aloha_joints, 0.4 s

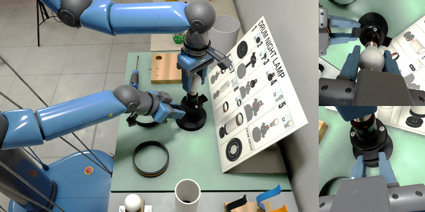R joints -32 8 70 -3 -33 4, 548 68 882, 62 35 -71, 49 -87 0, 28. L joints -13 30 68 0 -98 140, 598 95 981, 0 0 -100, 80 60 0, 44. Torso joints 832. Base. Camera 525 -444 1554, -4 62 -78, 100 1 -5
[-0.228, 0.520, 1.182, 0.001, -1.706, 2.446, 0.46, -0.557, 0.139, 1.222, -0.054, -0.576, 0.071, 0.29, 0.832, 0.000, 0.000, 0.000]

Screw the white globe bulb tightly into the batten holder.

[-0.229, 0.520, 1.154, 0.001, -1.678, 2.447, 0.43, -0.557, 0.140, 1.220, -0.054, -0.576, 0.072, 0.00, 0.832, 0.000, 0.000, 0.000]
